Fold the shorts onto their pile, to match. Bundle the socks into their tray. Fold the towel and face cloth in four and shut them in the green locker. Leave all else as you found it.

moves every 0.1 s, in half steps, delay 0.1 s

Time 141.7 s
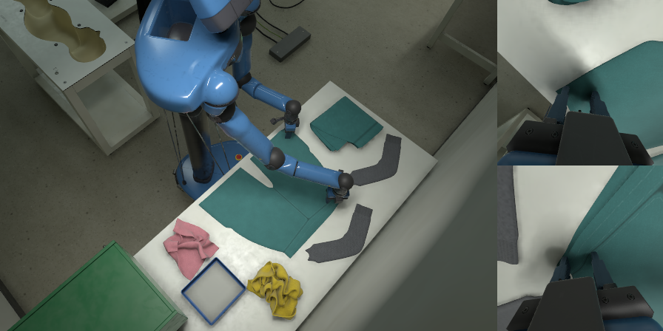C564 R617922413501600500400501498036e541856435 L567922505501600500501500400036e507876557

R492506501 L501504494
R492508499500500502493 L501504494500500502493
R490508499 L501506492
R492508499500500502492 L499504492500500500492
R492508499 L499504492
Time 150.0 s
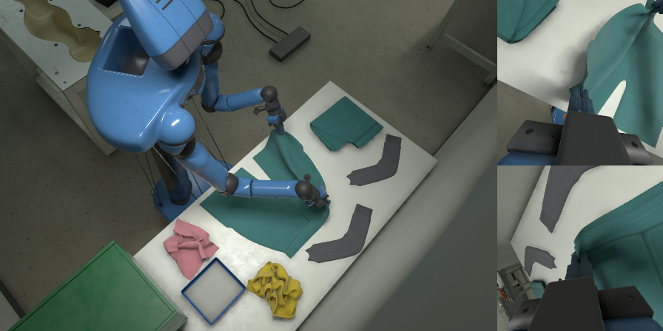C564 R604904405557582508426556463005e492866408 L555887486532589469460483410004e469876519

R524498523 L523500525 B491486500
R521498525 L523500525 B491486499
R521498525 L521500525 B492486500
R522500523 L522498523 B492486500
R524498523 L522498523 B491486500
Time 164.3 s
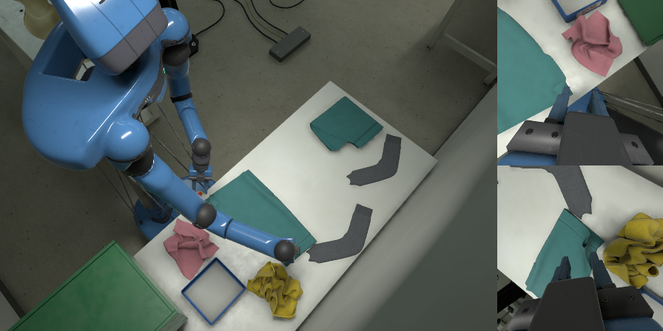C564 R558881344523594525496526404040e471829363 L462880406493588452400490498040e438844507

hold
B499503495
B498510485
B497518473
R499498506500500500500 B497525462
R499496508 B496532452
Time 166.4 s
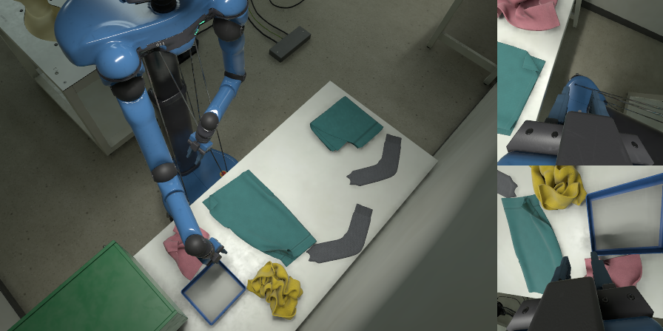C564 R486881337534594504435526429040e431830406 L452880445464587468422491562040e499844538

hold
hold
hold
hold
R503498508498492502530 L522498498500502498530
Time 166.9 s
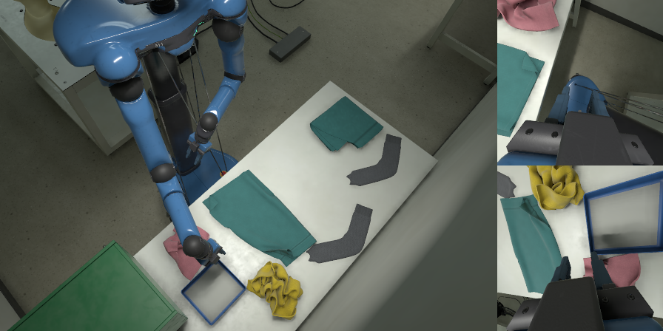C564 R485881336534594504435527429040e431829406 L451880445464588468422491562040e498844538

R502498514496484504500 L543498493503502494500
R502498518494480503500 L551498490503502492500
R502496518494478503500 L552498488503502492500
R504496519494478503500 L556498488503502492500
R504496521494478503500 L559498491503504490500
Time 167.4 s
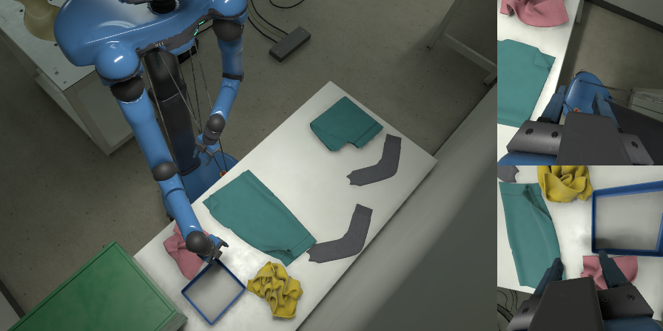C564 R486880341530595505449520416070e432831409 L465880442468590471423494564070e495844537

R506496523493476505500 L563496491505504491500
R505496525493474505500 L568496487505502491500
R505496525491472505500 L572496486503504488500
R503496525491472505500 L574496486503504488500
R505496527491470505500 L578496487505504489500
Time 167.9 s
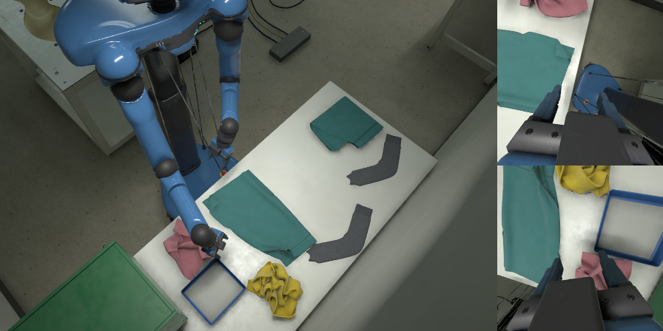C564 R487879348524597504471512405070e432833413 L484879439476594475426498567070e492845530

R505494527491468505500 L582498485505504489500
R505494529491468507500 L584496483506504487500
R505496529491468507500 L586496483504504486500
R507496527491468505500 L586496483504504486500
R505494527491468505500 L586496485506504487500
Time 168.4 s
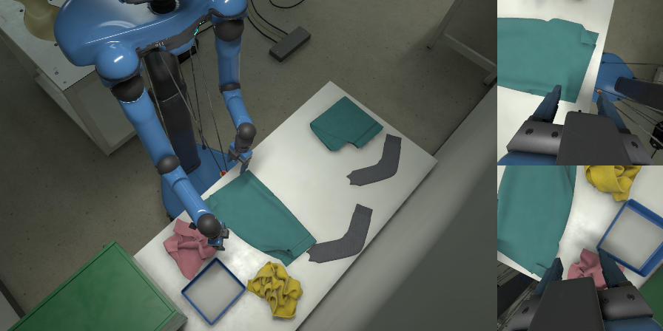C564 R489878355518598502498503400070e433835418 L506878435484597480428503570070e493845519

R505494529491468507500 L584494485505504489500
R505496527491468507500 L582494485505504489500
R505496527491470505500 L580496485506504487500
R505496525491470505500 L576496484503504488500
R506496523491472505500 L572496486503502490500
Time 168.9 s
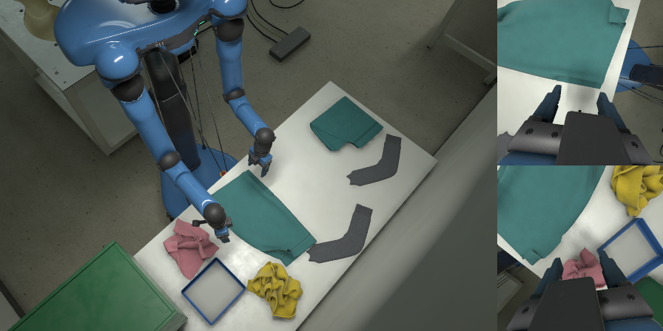C564 R490877363512599498531494405070e433837424 L531877431495599485432507573070e500844507

R506494523491474505500 L568496487503502488500
R504494523494476503500 L564494489503504488500
R502496520494478503500 L560494489503504490500
R504496519493478505500 L557496490503502492500
R504496517495478506500 L555496490503502492500
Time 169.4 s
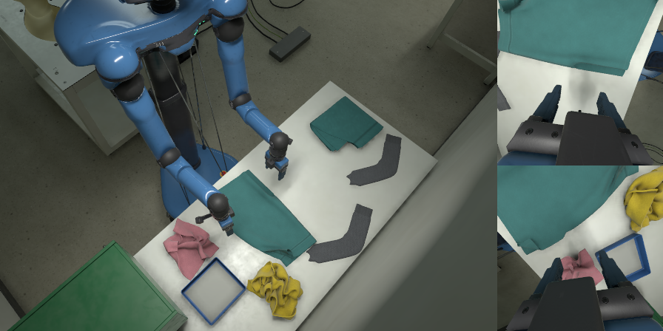C564 R491876368509599493551490415070e433839428 L547876428502599488435510575070e506842499

R504498517496480504500 L553496490503504492500
R504498515496482502500 L547496491503502492500
R501498508496490502500 L527498495
L506498499
R500498502500500500500
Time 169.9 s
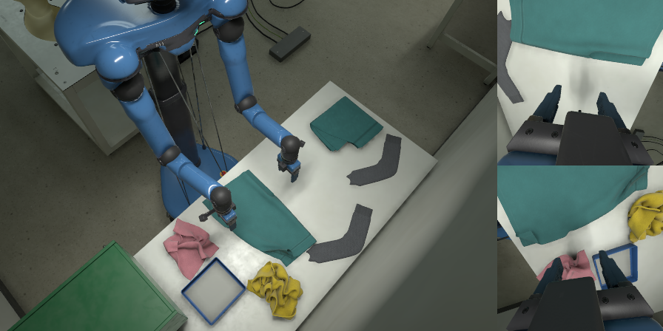C564 R492875371508599490563488423070e432839430 L558875426507599491437512576070e511840494

hold
L500500500
hold
R499500510500496500460
R495502530500488502460
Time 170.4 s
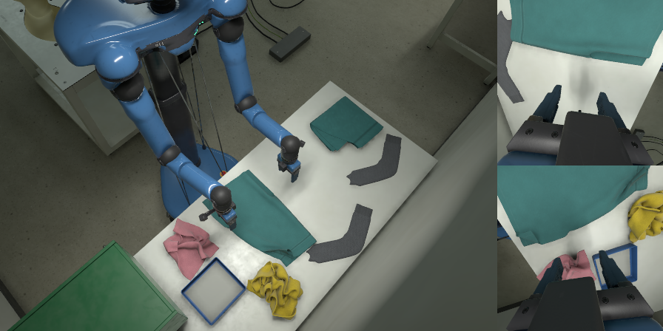C564 R492875373508599491565488425070e432840431 L558875426507599491437512576070e510840494

R491506545502480502460
R488508551502478502500
R490510551502476502460
R490516551502474504460
R490524551502474504500
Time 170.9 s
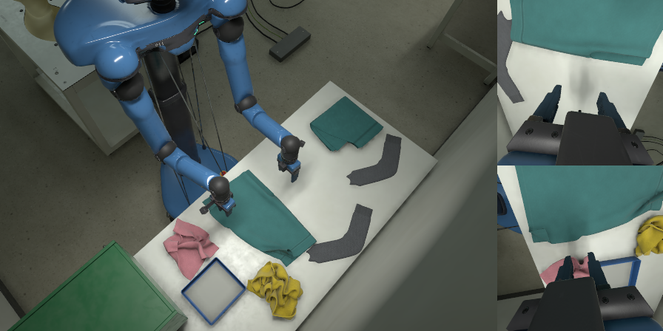C564 R489878387506600494581491442030e427843438 L558875426507599491436512576070e510840494

R490530551504472504500
R490536549504468504500
R491542547502468504500
R491548545502468504500
R490552539504466504500
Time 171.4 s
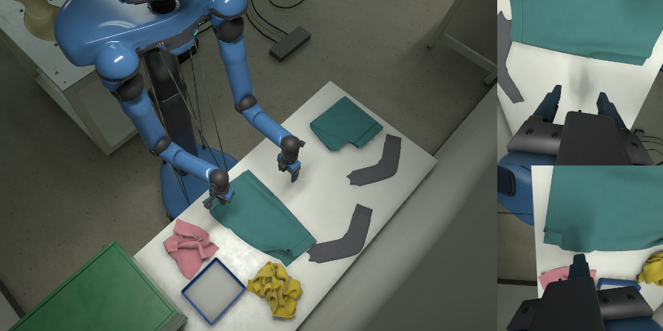C564 R487890400503600497595496469000e420845445 L558875426507599491437512576070e510840494

R490554533504468502500
R493556527502470502500
R494554519502470504500
R494552513502472504500
R495552509502478502500
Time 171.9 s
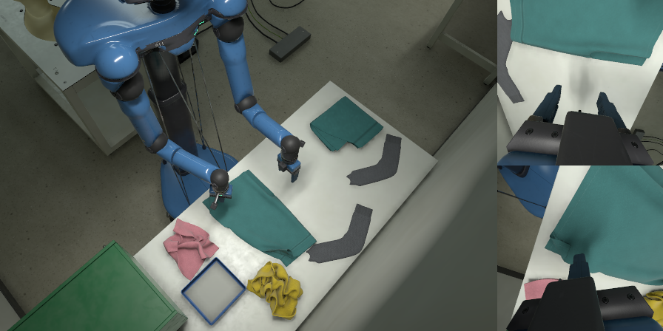C564 R485904406500600500600500494000e417845448 L558875426507599491437512576070e510840494

R495554506502486500500
R498556504500494500500
R498560502
R498548502
R500522500
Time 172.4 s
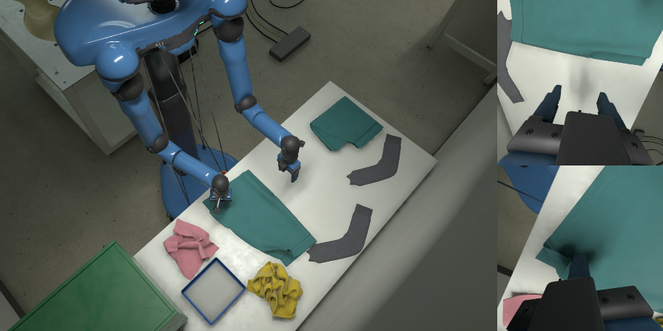C564 R484919407500600500600500501000e417845448 L558875426507599491437512576070e510840494

hold
R500498500
hold
hold
R500500500
R500502500
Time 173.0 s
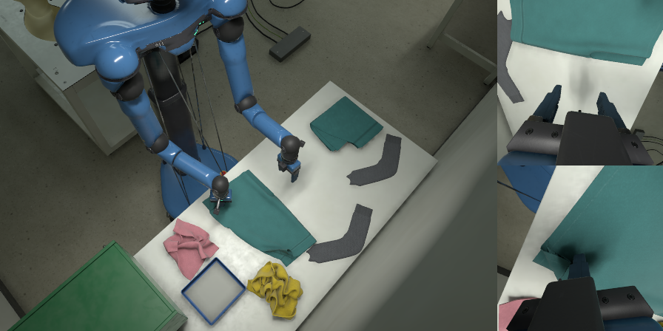C564 R484920407500600500600500501000e417845448 L558875426507599491437512576070e510840494

R500502500
R500502500
R500504500
R500504500
R500504500500500500510
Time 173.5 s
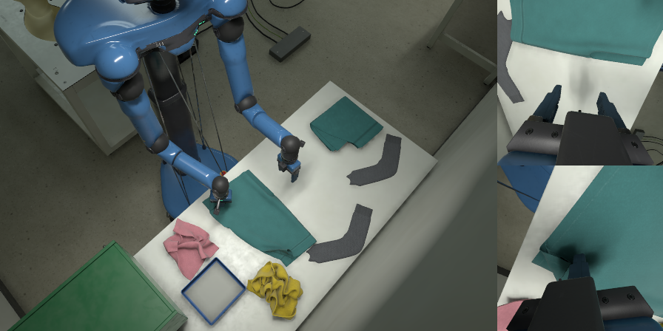C564 R484921407500600500600500501000e418845447 L558875426507599491437512576070e510840494

R500502500500500500509
hold
hold
hold
R500498500
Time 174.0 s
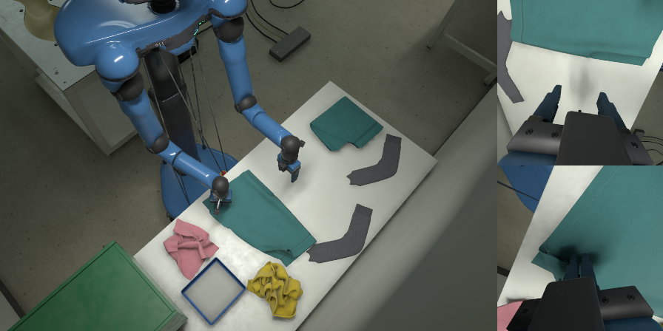C564 R484921407500600500600500501008e418845447 L558875426507599491436512576070e510840494

R498498502500500500508
R496500502
R492502499500500500517
R490504499
R490504501500500500525
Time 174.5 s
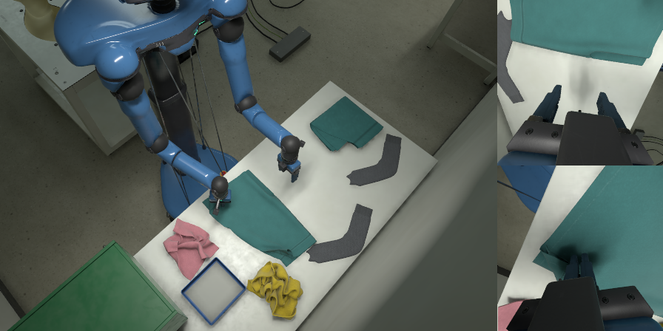C564 R483921407500600500600500501021e417845448 L558875426507599491436512576070e510840494

R490504501
R488502501500500500509
R488502501
R490504501500500500509
R488504501
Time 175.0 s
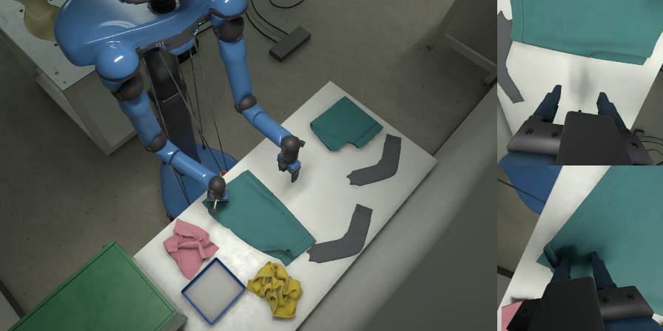C564 R481921407501600500600499501050e415845449 L558875426507599491436512576070e510840494

R488504501500500500509
R488504501
R488504501502500502509
R488504501
R488504501500500500509
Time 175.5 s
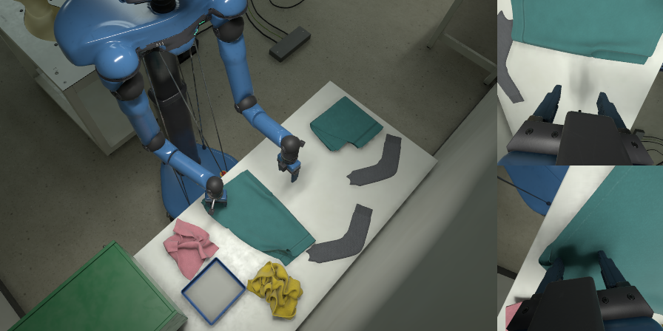C564 R478921407500600500600500501073e413845450 L558875426507599491436512576070e510840494

R488504501
R488504501500500500509
R486504500
R488504501500500502509
R488504501
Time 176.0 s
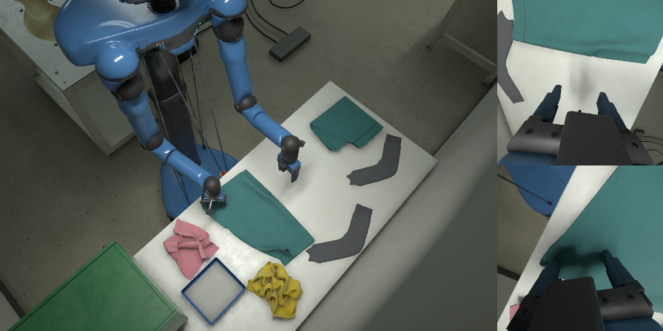C564 R476921407500600500600500501091e411845451 L558875426507599490437512576070e510840494

R488504501
R488504501
R488504501
hold
hold
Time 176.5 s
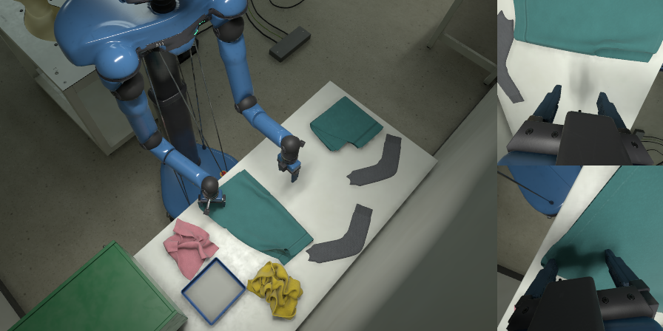C564 R474921407500600500600500501092e410846452 L558875426507599490436512576070e510840494

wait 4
R492472501 L494510495
R488442501 L491520491502502500500
R492446499500504500500 L487526489
R500464496500510500500 L487526489502500502500
R511478489500516500500 L489528487502500502500
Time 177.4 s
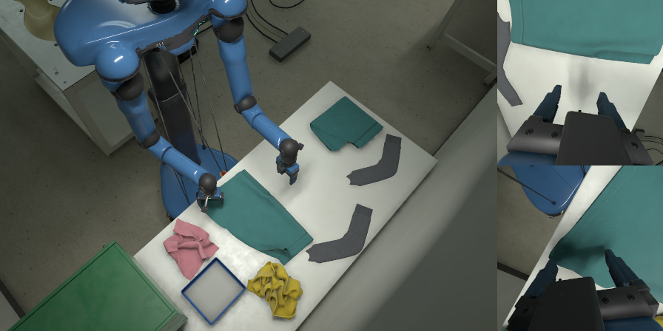C564 R472912407500600500600500499092e408846454 L556880424507599492437511577070e510840494

R522488482500524500478 L490532485502500502500
R538492470500528500500 L486534484502500502500
R549494461502530500500 L486536484504502502500
R558494452502532500500 L486538482
R564496447500534500500 L484540482502500502500
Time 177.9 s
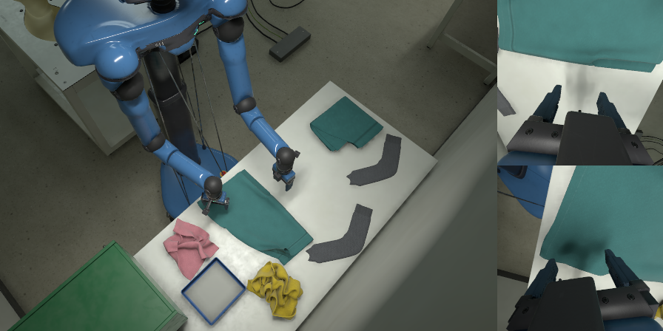C564 R481909399500600501597500474078e419845445 L552889419504600495437507578070e510839491

R562496449498534500500 L482540484504500502500
R555496454498532500500 L482538484
R545498461500532500500 L484538482502500502500
R534500466500532500500 L486536484502500502500
R527504471500528500500 L486534484502502502500
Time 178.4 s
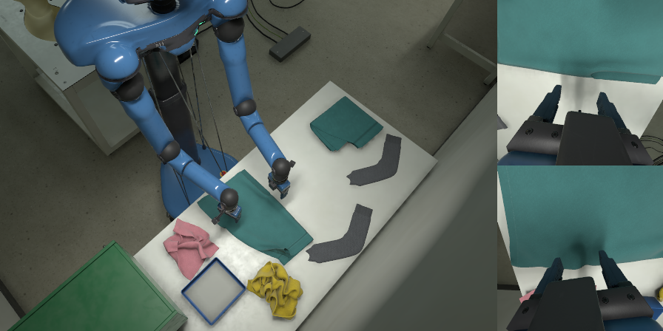C564 R496908386500600501584501445070e434840433 L548900414502600497437504578070e510837487

R523508476500526498500 L485530486502502502500
R520508480498526498500 L487528487502500502500
R520508482498524500500 L487528489502500502500
R518510486500520500500 L489524489
R513510487500518500500 L491522491502500500500
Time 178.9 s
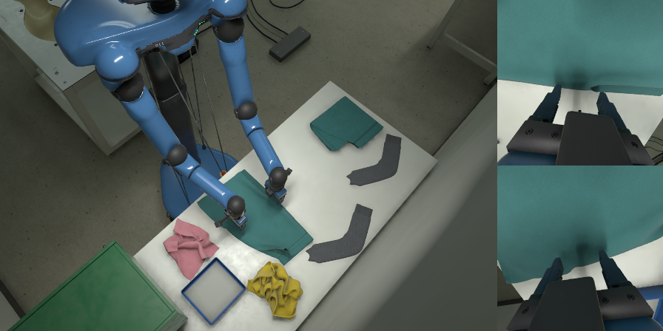C564 R502911380500600500567500426070e441836428 L544909411500600499438501578070e511835482

R507504493500512500500 L495512493
R500500498
hold
hold
L500500502
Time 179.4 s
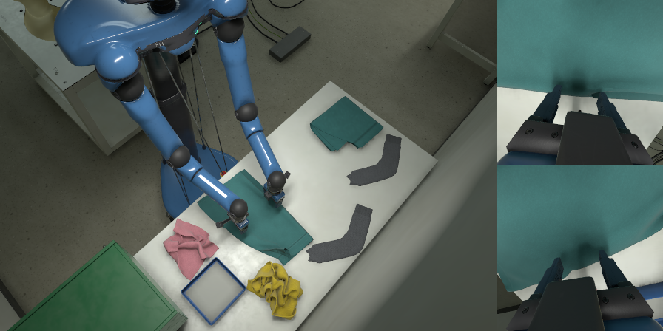C564 R504912379500600500562500422070e442835426 L543911410500600500438500578070e511834480

hold
R496508502 L494508501
R490522503500498500500 L481524504
R483534506 L473534507500498502500
R481536508498496500500 L471536507
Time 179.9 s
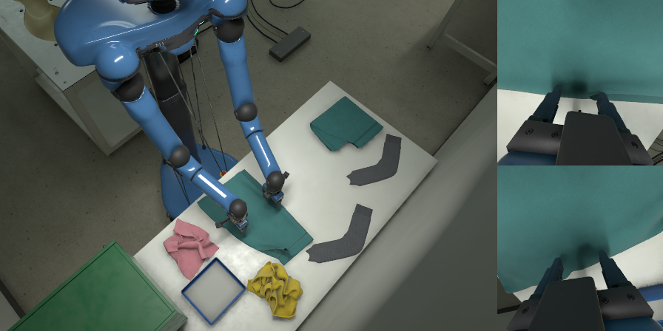C564 R502916379500600501563501422070e442835427 L540916410500600500437500578070e510834481

R485526506 L477528506500498500500
R492512503
hold
hold
L500500500
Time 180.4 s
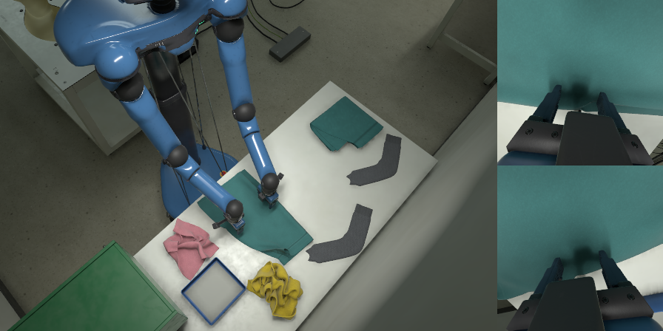C564 R500920380500600500564500423070e440836428 L537920411500600500437500577070e509835481

L500502500
R500502500 L500504500
R500506500 L500504500
R500506500 L500504500
R500506500 L500506500
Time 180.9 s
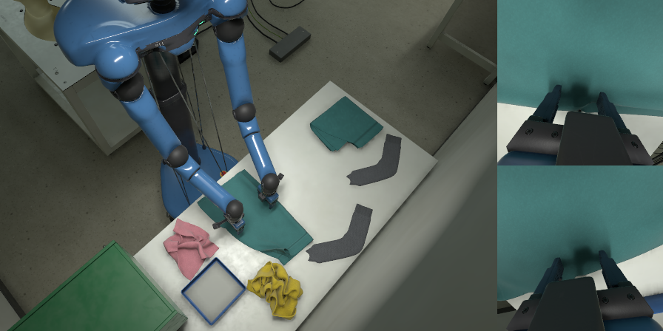C564 R500921380500600500564500423070e441836427 L537921411500600500437500577070e509834480

R500506500 L500506500
L500504500
R500504500 L500504500
R500506500
L500506500
hold
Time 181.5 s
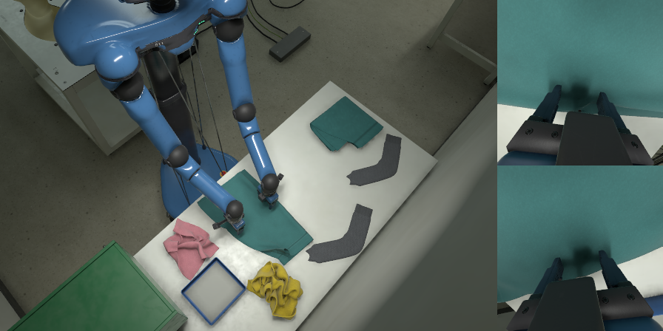C564 R500921380500600499564500423070e441836427 L537921411500600500437500577070e509834480

hold
R500506500500500500493 L500506500500500500493
hold
L500506500500500500493
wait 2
R500508500
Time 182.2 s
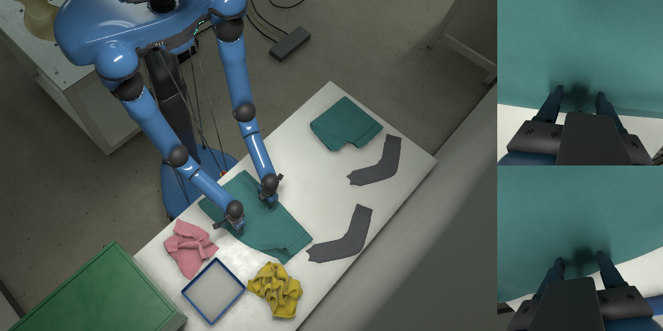C564 R500921380500600499564499423063e441836427 L537921411500600500437500577063e509834480

R500508500500500500492 L500506502500500502492
R500506500
L500508500
hold
L500506502
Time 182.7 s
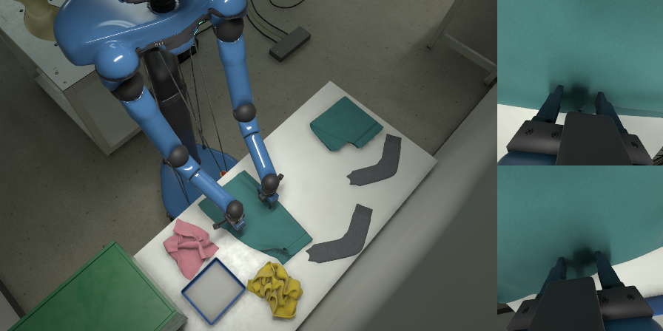C564 R500921380500600499564499423056e441836427 L537921411499600499436500577056e509834480

hold
R498508500500500500493 L500508502502500500493
hold
hold
R498508502500500500504
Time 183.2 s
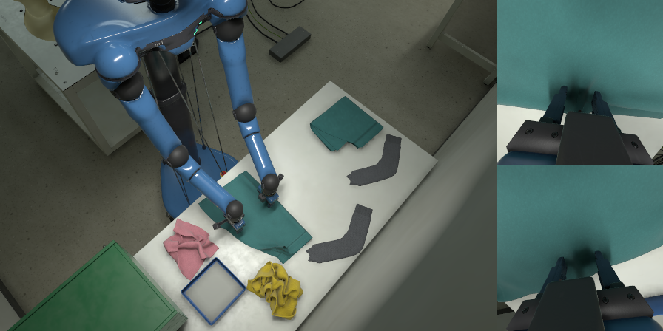C564 R500921380500600499564499423053e441836427 L537921411500600500437500577049e509834480

R500508502502500500506
R500508500502500502490
R498506500500500502492 L500506504500500500492
L500508502
R498508502 L500508502
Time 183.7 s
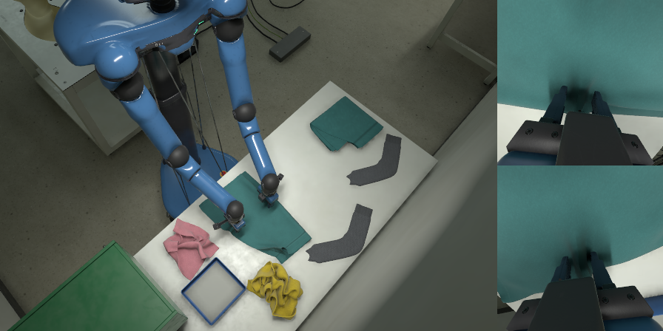C564 R500921380500600499564500423040e441835427 L537921411500600499437500577049e509834480

hold
hold
hold
R498508502502500500493 L500508502502500500493
hold
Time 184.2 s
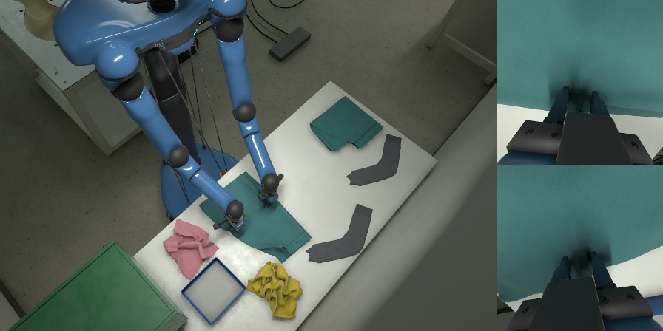C564 R500921380500600500564500423041e441835427 L537921411500600500437500577035e509834480

hold
R498510502500500500504
hold
R498508502
R498508502500500502492 L500508502500500500492
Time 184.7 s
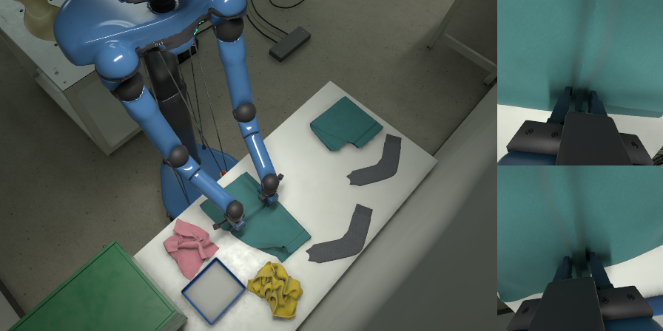C564 R500921380501600499564499423036e441835427 L537921411500600500437500577035e509834480

hold
hold
R498510502
R498510502502500500491 L500508502502500500492
hold
